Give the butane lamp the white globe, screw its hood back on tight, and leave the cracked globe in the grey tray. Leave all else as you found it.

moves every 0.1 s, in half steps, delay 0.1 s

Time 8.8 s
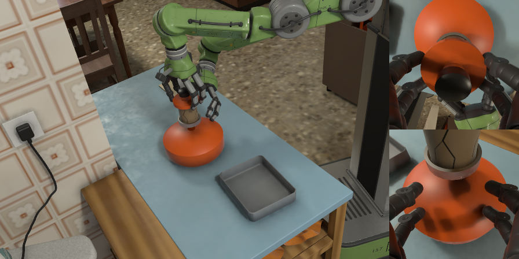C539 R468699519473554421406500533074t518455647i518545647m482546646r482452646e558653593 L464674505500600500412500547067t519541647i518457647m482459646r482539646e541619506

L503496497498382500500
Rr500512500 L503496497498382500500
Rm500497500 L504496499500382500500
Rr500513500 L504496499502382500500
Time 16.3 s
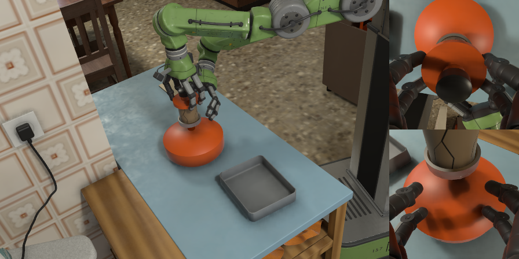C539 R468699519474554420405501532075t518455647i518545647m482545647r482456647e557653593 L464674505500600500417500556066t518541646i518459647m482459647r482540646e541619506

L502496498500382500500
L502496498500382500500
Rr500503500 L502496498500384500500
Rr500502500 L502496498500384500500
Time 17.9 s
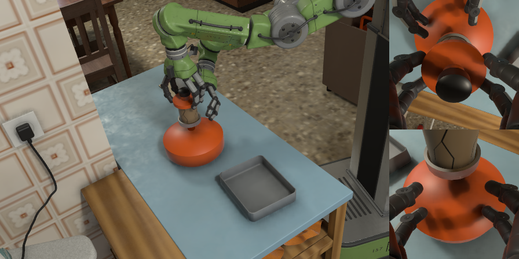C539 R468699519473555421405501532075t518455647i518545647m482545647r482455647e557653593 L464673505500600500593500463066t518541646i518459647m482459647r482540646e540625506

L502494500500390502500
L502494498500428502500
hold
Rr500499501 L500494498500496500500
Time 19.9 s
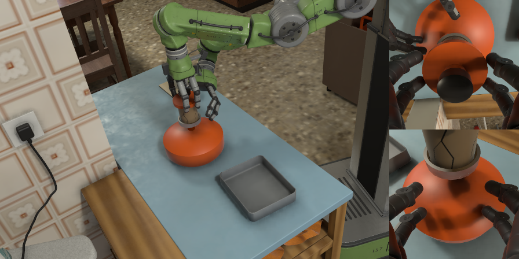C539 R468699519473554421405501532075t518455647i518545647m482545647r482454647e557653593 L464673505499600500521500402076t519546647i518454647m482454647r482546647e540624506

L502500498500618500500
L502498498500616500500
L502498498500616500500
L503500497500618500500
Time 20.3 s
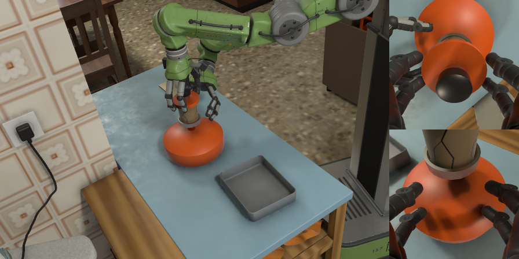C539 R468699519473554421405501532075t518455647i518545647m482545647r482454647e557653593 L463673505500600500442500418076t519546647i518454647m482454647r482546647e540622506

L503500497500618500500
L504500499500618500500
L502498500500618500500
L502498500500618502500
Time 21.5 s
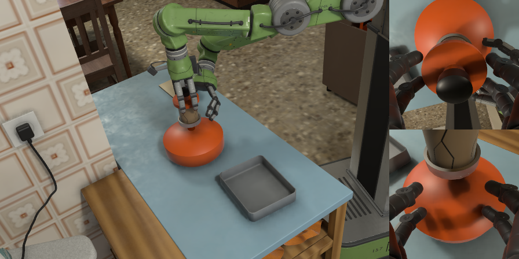C539 R468699519473554421405501532075t518455647i518545647m482545647r482454647e557653593 L464674505500600500499500600076t519546647i518454647m482454647r482546647e541615506

L502498500500572500500
hold
hold
Rr500501500
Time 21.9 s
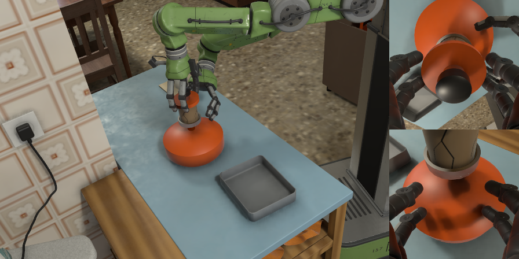C539 R468699519473554421405501532075t518455647i518545647m482545647r482454647e557653593 L464673505500600500530500595076t519546647i518454647m482454647r482546647e541613506

Lt500498500i500502500m500502500r500497500
L503500497500496502500t500492500i500508500m500508500r500492500
L505498497500490502500t500488500i500511500m500512500r500488500
Rr500501501 L505498497500472500500t500497500i500502500m500502500r500498500
L503498497500448500500t500497499i500506499m500506499r500494499
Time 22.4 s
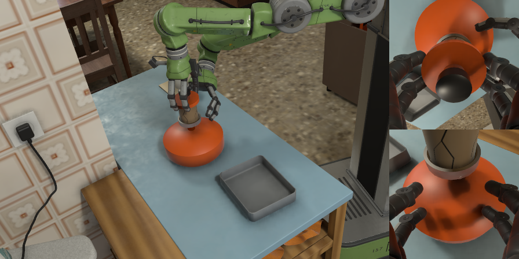C539 R468699519473554420405501532075t518455647i518545647m482545647r482454646e557653593 L464673505500600500522500598067t519541647i518458647m482458647r482541647e541614506

L503498497500418500500t500492499i500513498m500513498r500487498
L503498497502396500500t500488498i500517497m500517497r500482497
L503498497502386500500i500516498m500516498r500483498
L503496497500382500500
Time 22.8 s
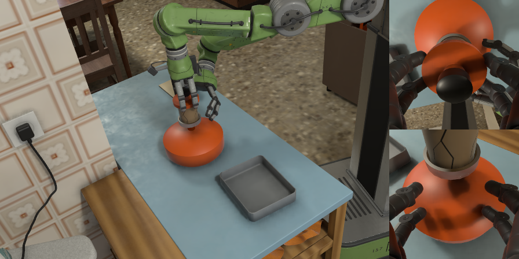C539 R468699519473554421405501532075t518455647i518545647m482545647r482454646e557653593 L464673505500600501456499590065t519541646i518460646m482460646r482541646e541617506

Rr500502501 L502496498500382500500
L502496498500382500500
L503496497500382500500
L503496497500382500500
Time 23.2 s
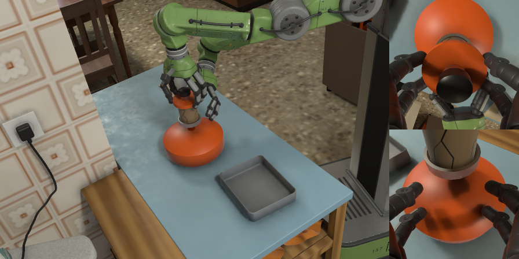C539 R468699519473554420405501532075t518455647i518545647m482545647r482454646e557653593 L464673505500600500404500527065t519541646i518460647m482460646r482541647e541620506

L502496498500382500500
Rr500502501 L503496497500382500500
L503496497500384500500
L503496497502384500500
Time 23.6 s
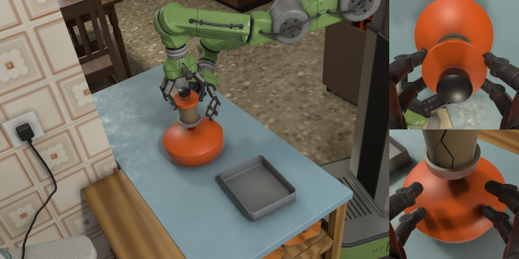C539 R468699519473554420405501532075t518455647i518545647m482545647r482454646e557653593 L464673505500600500415500447065t519541646i518460647m482459646r482541647e541622506

L503496497502382500500
Rr500503501 L503496497500382500500
L503496497500382500500
L503496497500382500500
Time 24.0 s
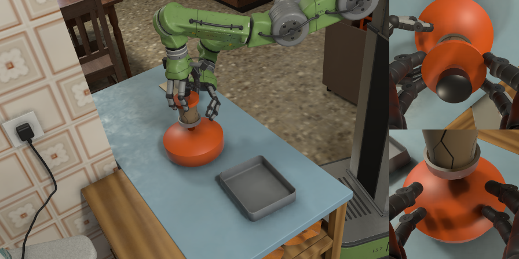C539 R468699519473554420405501532075t518455647i518545647m482545647r482454647e557653593 L464673505500600500483500401065t519541646i518459647m482459647r482541647e540624506

L503496497502382500500
L503496497502382500500
L503496497500382500500
L503496497500384500500
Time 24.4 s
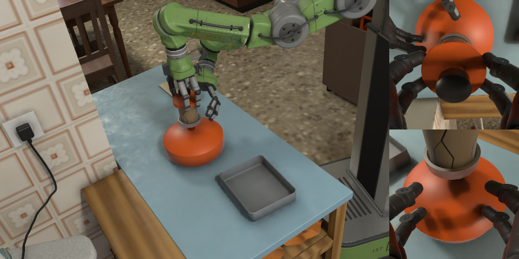C539 R468699519473554420405501532075t518455647i518545647m482545647r482454647e557653593 L464673505500600500562500421065t519540646i518459647m482459647r482540647e540625506

Rr500503501 L503494497500384500500
L503494497502382500500
L502496498500382500500
L502494498500390500500
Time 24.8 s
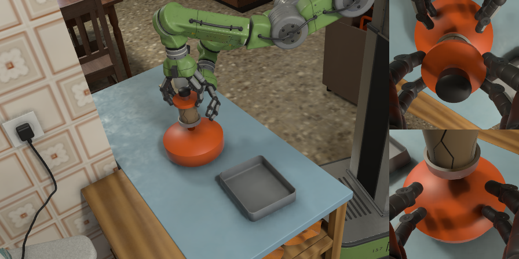C539 R468699519473554420405501532075t518455647i518545647m482545647r482454647e557653593 L464673505500600500600500493065t519540646i518459647m482459647r482540647e540626506

L503494497500428502500
Rr500503501
hold
L502496498500500500500
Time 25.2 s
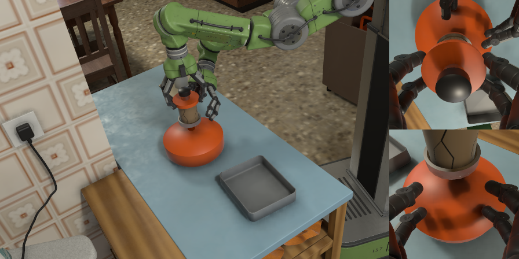C539 R468699519473554420405501532075t518455647i518545647m482545647r482454647e557653593 L464673505499600500597500525065t519540646i518459647m482459647r482540647e540626506

hold
hold
L502498498500502500500t499493499i501512498m501512498r501488498
L503500497500504500500t500498500i500504500m500504500r500496500
L503500497500508500500t500501500i500499500m500499500r500501500
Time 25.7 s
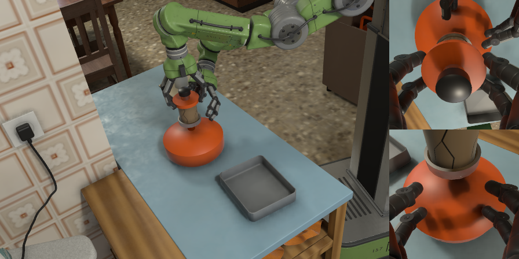C539 R468699519473554420405501532075t518455647i518545647m482545647r482455647e557653593 L464673505500600500597500524066t519541646i518459647m482459647r482541647e540626506

L503500497500512500500t500501500i500499500m500499500r500501500
Rr500503500 L503500497500528500500t500502500i500498500m500498500r500501500
L503500497500548500500t500502500i500498500m500498500r500502500
L502502498500578500500t500504500i500496500m500496500r500504500
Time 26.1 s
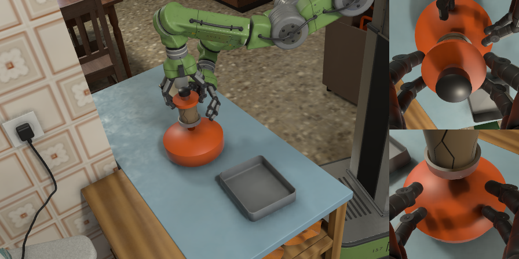C539 R468699519473554420405501532075t518455647i518545647m482545647r482455647e557653593 L464673505500600500600500510071t519543646i518456647m482457647r482542647e540626506

L502500500500602500500t500503500r500503500
L502500500500614500500m500498500
L502498500500618500500i500501500r500501500
L502500500500618500500i500501500
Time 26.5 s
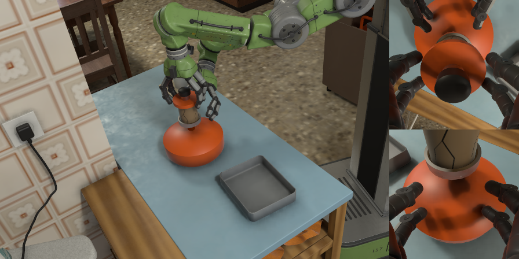C539 R468699519473554420405501532075t518455647i518545647m482545647r482455646e557653593 L464673505499600500581500442077t519546646i518453647m482454647r482545647e540625506

Rr500502501 L502500500500616500500
L502500498500616500500
L502498498500618500500
L503498497500618500500
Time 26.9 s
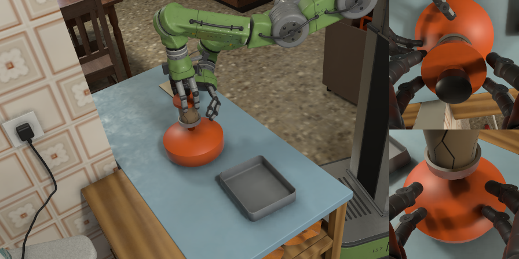C539 R468699519473554420405501532075t518455647i518545647m482545647r482455646e557653593 L464673505500600500512500401076t519546646i518454647m482454647r482546647e540624506

L504500499500618500500
L502500500500618500500
L502500500500618500500
L502498498498618502500
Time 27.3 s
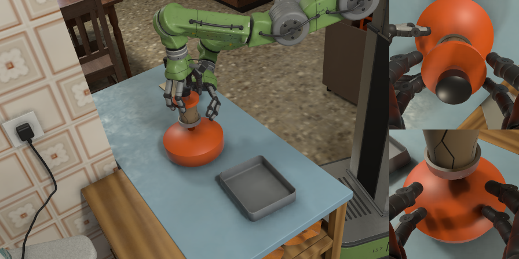C539 R468699519473554421405501532075t518455647i518545647m482545647r482454646e557653593 L464673505500600501434500425076t519546646i518454647m482454647r482546647e540622506

L502498498498618502500
L502498500500616500500
L502500500500616500500
L503500497500618500500
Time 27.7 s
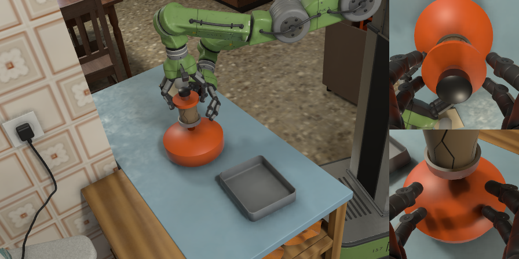C539 R468699519473554421405501532075t518455647i518545647m482545647r482455646e557653593 L464673505500600500400500499076t519546646i518454647m482454647r482546647e541620506

L503500497500618500500
L502498498500618500500
L502498500500618500500
Rr500502501 L502500500500618502500
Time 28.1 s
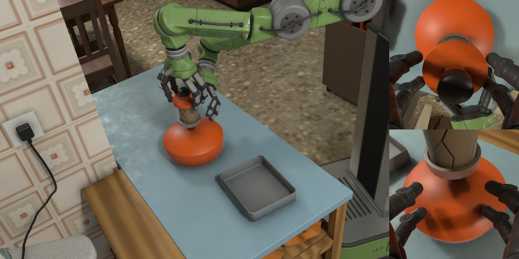C539 R468699519473554421405501532075t518455647i518545647m482545647r482454646e557653593 L464673505500600500433500574076t519546646i518454647m482454647r482546647e541617506

L502500500500616502500
L502500498500618500500
L502498498500610500500
L502498498500570500500
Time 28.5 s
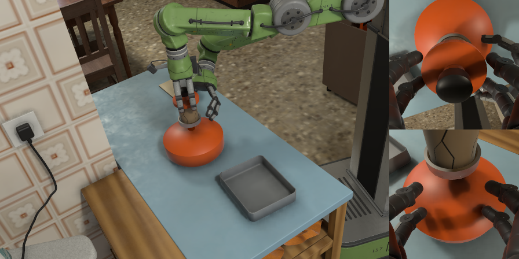C539 R468699519473554420405501532075t518455647i518545647m482545647r482455647e557653593 L464674505500600500510500600076t519546646i518454647m482454647r482546647e541614506

L503498497500528500500
hold
hold
L502500500500494500500t499497500i500502500m500503500r500498500
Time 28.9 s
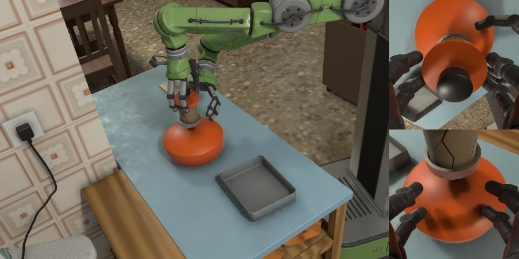C539 R468699519473554420405501532075t518455647i518545647m482545647r482454647e557653593 L464673505500600500531500595076t519546646i518454647m482454647r482546647e541614506

L500498502500488500500t499491500i500508500m500508500r500492500
L500498500500470500500t500488500i500512500m500512500r500488500
L502498498500450500500t500498500i500502500m500502500r500498500
L502498498500420500500t500497499i500506499m500506499r500495499
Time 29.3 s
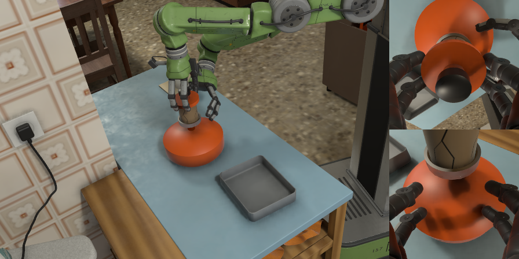C539 R468699519473554420405501532075t518455647i518545647m482545647r482454647e557653593 L464673505500600500516500599067t518541647i518458647m482458647r482541647e541614506

L502498498500396500500t500492499i500513498m500513498r500488498
L502498498500386500500t500488499i500518498m500517498r500483498
L502498500500384502500t500488499i500516498r500484498
L502496500500382502500
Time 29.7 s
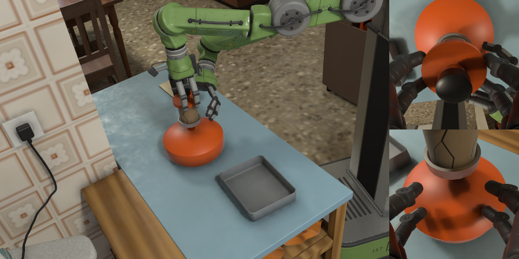C539 R468699519473554420405501532075t518455647i518545647m482545647r482454647e557653593 L464673505500600500447500585066t519541646i518459647m482459646r482541647e541618506

L502496498500382500500
L502496498500382500500
L502496498500382500500
Rr500503501 L502496498500382500500
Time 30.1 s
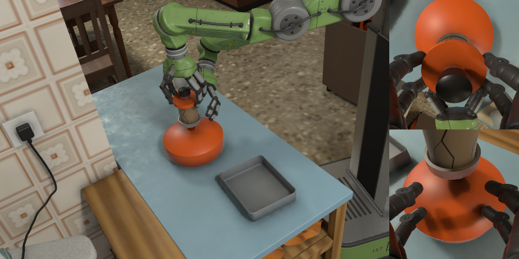C539 R468699519473554420405501532075t518455647i518545647m482545647r482454647e557653593 L464673505500600500402500517066t519541646i518459647m482459646r482541647e541620506

L503496497500382500500
L503496497500382500500
L504496499500382500500
L504496499502382500500
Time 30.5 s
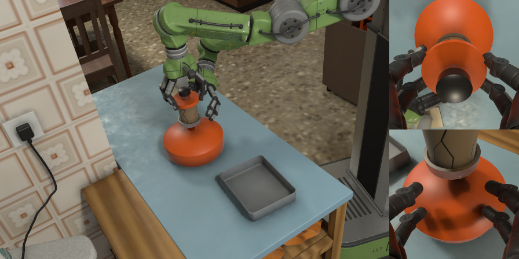C539 R468699519473554420405501532075t518455647i518545647m482545647r482454647e557653593 L464673505500600500421500438066t519541646i518459647m482459646r482541647e540622506

L504496499502384500500
L504496499500382500500
L504496499500382500500
L504496499500382500500
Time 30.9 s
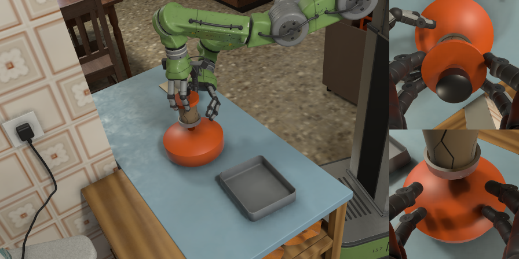C539 R468699519474555420405501532075t518455647i518545647m482545647r482454647e557653593 L464673505500600500493500400066t519541646i518459647m482459646r482541647e540624506

L504496499502382500500
L504496499500382500500
L504494499500382500500
L504494499500384500500
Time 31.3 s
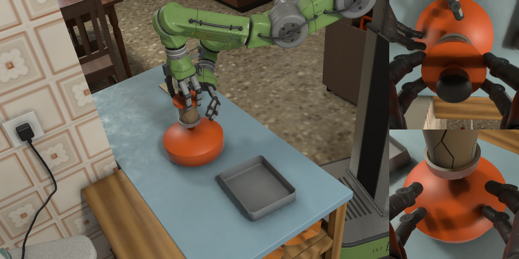C539 R468699519474555420405501532075t518455647i518545647m482545647r482454647e557653593 L464673505500600500570500428066t519541646i518459647m482459646r482541647e540625506

L502494500502382502500
L502494500500382502500
L502494500500390500500
L502494500500430500500
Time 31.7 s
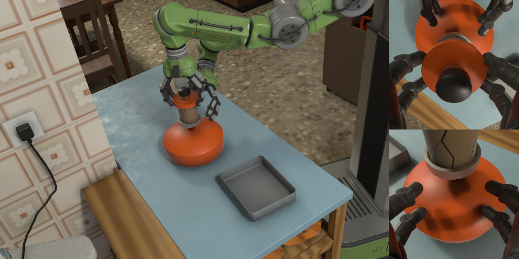C539 R468699519474555421405501532075t518455647i518545647m482545647r482455647e557653593 L464673505500600500600500503066t519540646i518459647m482459647r482540647e540626506

L502494500500472500500
hold
hold
Rr500503500 L502498500500502502500t500492499i500512499m500512499r500488499
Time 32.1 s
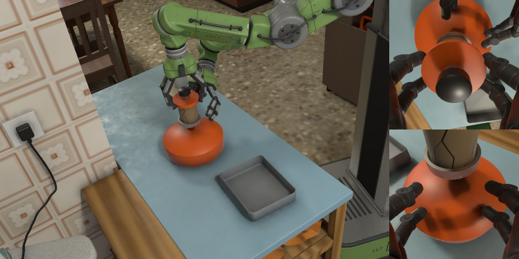C539 R468699519474555420405501532075t518455647i518545647m482545647r482455647e557653593 L464673505500600500597500525066t519540646i518459647m482459647r482540647e540626506

L502500500500504502500t500497500i500504500m500504500r500496500
L502500500500508500500t500501500i500499500m500499500r500501500
L502502500500512500500t500501500i500499500m500499500r500501500
Rr500502501 L502502500500528500500t500502500i500498500m500498500r500502500
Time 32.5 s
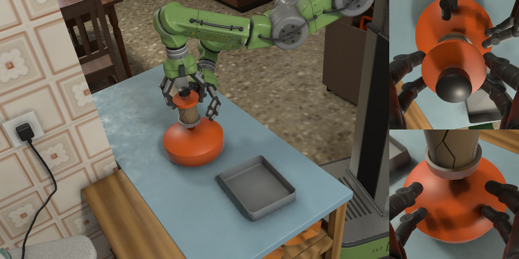C539 R468699519473555421405501532075t518455647i518545647m482545647r482455646e557653593 L464673505500600500598500521069t519542647i518457647m482458647r482542647e540626506

L502502500500548500500t500502500i500498500m500498500r500502500
L504500499500578500500t500504500i500496500m500496500r500503500
L503500497500602500500t500503500i500498500m500497500
L503500497500614500500
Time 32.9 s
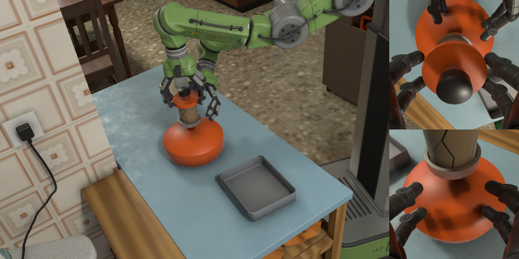C539 R468699519473554420405501532075t518455647i518545647m482545647r482454646e557653593 L464673505499600500598501479075t519545647i518455647m482455647r482545647e540626506

L502500498500616500500
L502500500500618500500
L502500500500618500500
L504500499500618500500
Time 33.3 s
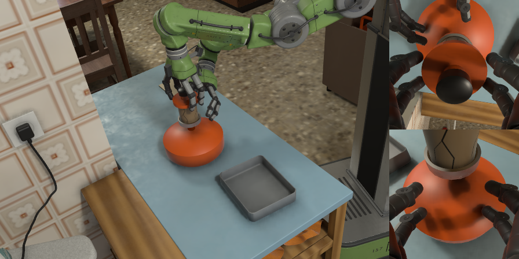C539 R468699519473554420405501532075t518455647i518545647m482545647r482454646e557653593 L464673505499600500551501414076t519546647i518454647m482454647r482546647e540625506

L502498498500618500500
L502498498498618500500
L502498498498616500500
L504500499500618500500
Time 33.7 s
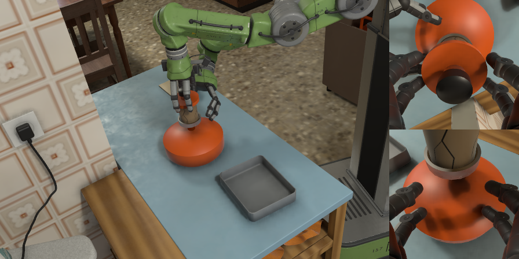C539 R468699519473554420405501532075t518455647i518545647m482545647r482455646e557653593 L464673505500600500470500405076t519546647i518454647m482454647r482546647e540623506

L502500500500618500500
L502500498500618500500
L502498498500618500500
L502498498500616500500
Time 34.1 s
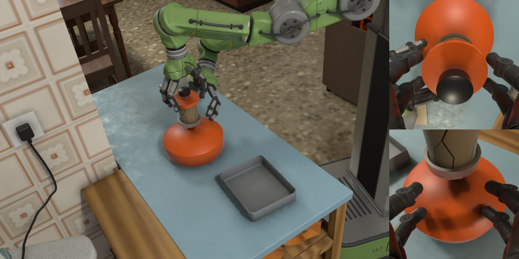C539 R468699519473554420405501532075t518455647i518545647m482545647r482455646e557653593 L464673505500600500409500459076t519546647i518454647m482454647r482546647e540621506

L502500500500616500500
L502500500500618500500
L504498499500618502500
Rr500502501 L503498497500618502500
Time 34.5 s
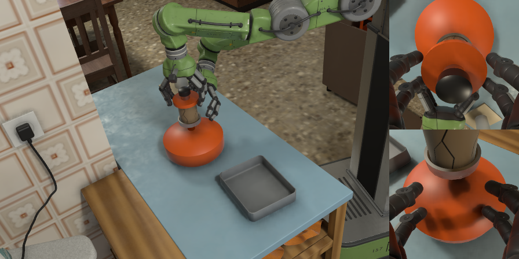C539 R468699519473554420405501532075t518455647i518545647m482545647r482455646e557653593 L464673505500600500408500540076t519546647i518454647m482454647r482546647e541619506

L502500498500618500500
L502500498500616500500
L502498500500616500500
L502500498500618500500
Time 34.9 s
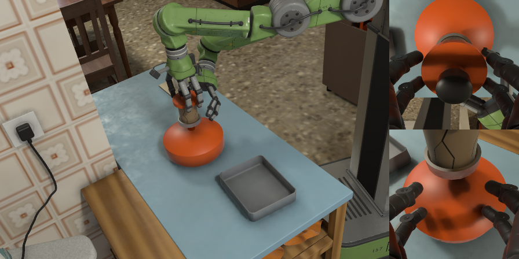C539 R468699519473554420405501532075t518455647i518545647m482545647r482455647e557653593 L464673505500600500468500595076t519546647i518454647m482454647r482546647e541616506

L502498498500610500500
L502498498500572500500
hold
hold
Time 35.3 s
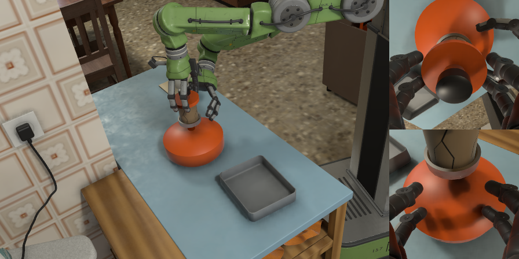C539 R468699519473554420405501532075t518455647i518545647m482545647r482454647e557653593 L464673505500600500530500595076t519546647i518454647m482454647r482546647e541614506

hold
L502498498500496502500t500497500i500502500m500503500r500498500
L503496497500490502500t500491500i500508500m500508500r500492500
L504496499502472500500t500488500i500511500m500512500r500489500
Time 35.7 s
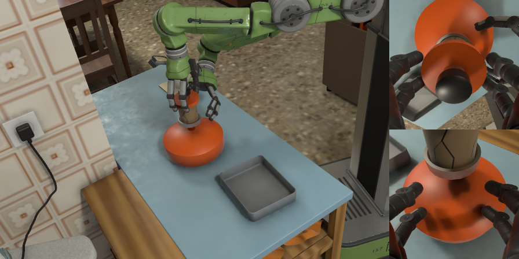C539 R468699519473554420405501532075t518455647i518545647m482545647r482454647e557653593 L464673505499600500529500596074t519545647i518455647m482455647r482545647e541614506

L502498500502448500500t500499500i500501500m500501500r500499500
L502498498500420500500t500496499i500507499m500507499r500494499
L502498498500396500500t500492499i500515498m500514498r500488498
L502498498500386500500t500488498i500518497m500518497r500483497
